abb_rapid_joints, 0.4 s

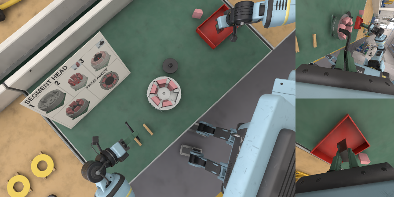R joints 76 112 -82 121 -104 63 74, 257 -596 99, 11 -20 -97, 86 51 -1, 19. L joints 79 15 -45 67 -70 98 15, 501 20 213, -46 -74 -50, -30 -40 87, 7. Torso joints 478. Base. Camera 470 -53 1042, 3 -10 -99, -96 -30 0
T_ROB_R: MoveAbsJ [76.3,112.4,-81.9,120.8,-104.3,63.2,74.2], vmax, fine, tool0;
T_ROB_R: g_MoveTo 19.4;
T_ROB_L: MoveAbsJ [79.4,15.3,-45.4,66.6,-69.9,97.6,14.8], vmax, fine, tool0;
T_ROB_L: g_MoveTo 6.8;
Set_torso [478.0];
Set_base [0.0,0.0,0.0];

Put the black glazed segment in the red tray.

T_ROB_R: MoveAbsJ [74.6,110.8,-85.1,120.2,-107.5,59.4,76.6], vmax, fine, tool0;
T_ROB_R: g_MoveTo 0.0;
T_ROB_L: g_MoveTo 0.0;
Set_base [0.0,-0.1,0.0];
